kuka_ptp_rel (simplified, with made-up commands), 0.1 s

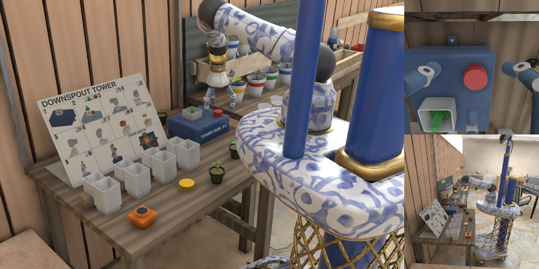R joints -27 70 -52 84 61 57 151, 594 -44 119, 1 -1 -100, -97 23 -1, 92, tips 0 -55 147, 47 27 147, -46 28 147. Torso joints 574. Base. Camera -640 733 710, 78 -44 -45, -49 -87 0

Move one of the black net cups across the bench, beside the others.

PTP_REL {A1 0.75, A2 -0.46, A3 0.89, A4 -2.25, A5 0.68, A6 -0.72, A7 -1.71}
GRIP(99.4)
